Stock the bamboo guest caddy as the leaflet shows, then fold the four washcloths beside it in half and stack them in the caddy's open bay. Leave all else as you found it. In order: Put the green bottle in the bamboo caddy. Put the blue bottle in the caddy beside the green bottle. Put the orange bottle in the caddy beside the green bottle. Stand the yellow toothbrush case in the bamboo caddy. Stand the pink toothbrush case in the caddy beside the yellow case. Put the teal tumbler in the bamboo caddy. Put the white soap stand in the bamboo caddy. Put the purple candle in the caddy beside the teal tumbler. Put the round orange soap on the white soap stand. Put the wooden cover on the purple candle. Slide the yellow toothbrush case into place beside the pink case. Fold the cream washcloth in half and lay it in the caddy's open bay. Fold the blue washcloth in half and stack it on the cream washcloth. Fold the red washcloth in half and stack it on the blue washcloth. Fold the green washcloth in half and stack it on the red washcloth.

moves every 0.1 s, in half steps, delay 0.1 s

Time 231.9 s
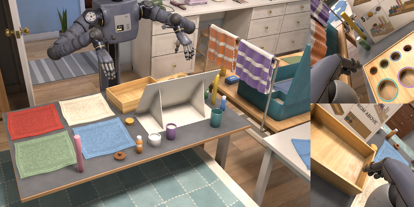C532 R441714673500600500557500418096t515488623i521606624m504606625r487607622l472604602e357701711 L549706725500600500443500582096t515512623i521394624m504394625r487393622l472396602e566691812

hold
R497494492 L502496498
R490484479 L505492495498500498500
R484470464 L510484490496502499500
R480460455498502498500 L514480485495504497500
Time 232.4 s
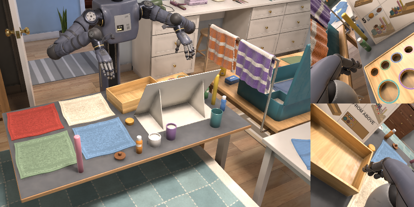C532 R440711670500600500557500418096t515488623i521606624m504606625r487607622l472604602e357701711 L550705724500600499443501582096t515512623i521394624m504394625r487393622l472396602e566691812

R476454445 L517476481495504497500
R473450438498502498500 L519474480495502497500
R473448436 L519472480493504495500
R473446436498502498500 L519472480493504495500
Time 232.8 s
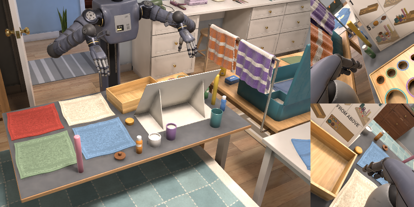C532 R434701657501600499556498417096t515488623i521606624m504606625r487607622l472604602e358696708 L554699720503600495445505584096t515512623i521394624m504394625r487393622l472396602e566689810

R473446436498504498500 L519472480493502497500
R471446436 L519472480493504497500
R471448436496502501500 L519472478493504495500
R473448436496502499500 L517474479493504495500
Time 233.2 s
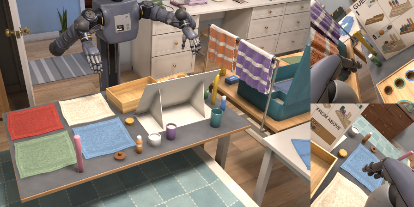C532 R428689643502600498554497416096t515488623i521606624m504606625r487607622l472604602e363691704 L558693715505599490448511585096t515512623i521394624m504394625r487393622l472396602e566686809

R475452439 L517474481
R477456447498502500500 L516476485495502497500
R481466459498504500500 L512482488495502497500
R487474472 L509488492496502499500
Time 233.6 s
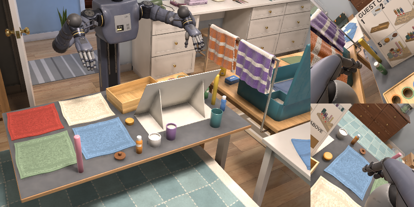C532 R422679630502600497553496415096t515488623i521606624m504606625r487607622l472604602e370684699 L562688711508599487450516585096t515512623i521394624m504394625r487393622l472396602e566684806

R493484483 L505492495
R497494494498500500500
hold
R500500500
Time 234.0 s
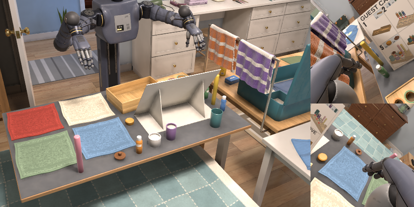C532 R421676627502600496552495415096t515488623i521606624m504606625r487607622l472604602e373681698 L563686710508599485451517586096t515512623i521394624m504394625r487393622l472396602e566683806

hold
R508500509 L499498508
R516500522 L497494519502500500500
R525500538500498500500 L494492534504498501500
R535498551 L489488544505498503500
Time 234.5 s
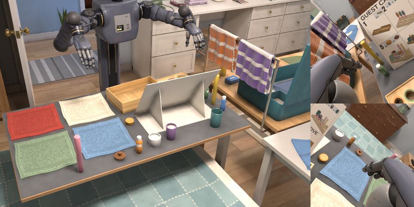C532 R423676629502600496552495415096t515488623i521606624m504606625r487607622l472604602e372682698 L563686712508599486451516586096t515512623i521394624m504394625r487393622l472396602e566683807

R541498560502498502500 L487486553507498505500
R546498567 L486486557507498505500
R550500568504496501500 L486486559507500505500e514484534
R550500568e511502496 L488486561509500505500e512486532
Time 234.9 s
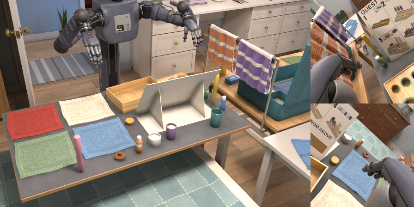C532 R432676642502600496554496416096t515488623i521606624m504606625r487607622l472604602e373685698 L560683723506599490449512585096t515512623i521394624m504394625r487393622l472396602e568682812

R548498569502498502500e500488498 L488484561509498505500e509490527
R547498569502498502500e494478499 L486484559509498505500
R544500563504496501500e503476495 L485484555507498505500
R540500556e503480495 L489486551507498503500e510476535
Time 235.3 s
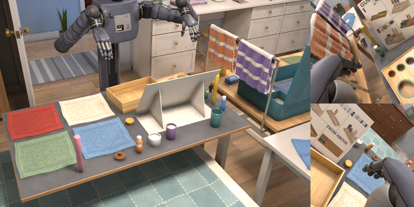C532 R442676657501600498555498417096t515488623i521606624m504606625r487607622l472604602e373683698 L557680737502600496448505585096t515512623i521394624m504394625r487393622l472396602e571679819

R532500545e505484495 L492492538507500503500e508472535
R524500532e504486497 L495492527505500503500e506476525
R513500518502498500500e504488497 L495496517e503488518
R503500508e498494500
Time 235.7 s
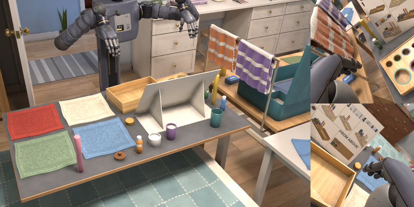C532 R450676667500600499556499417096t515488623i521606624m504606625r487607622l472604602e374679697 L555678746500600500447501585096t515512623i521394624m504394625r487393622l472396602e573675826

R500500500
hold
hold
hold
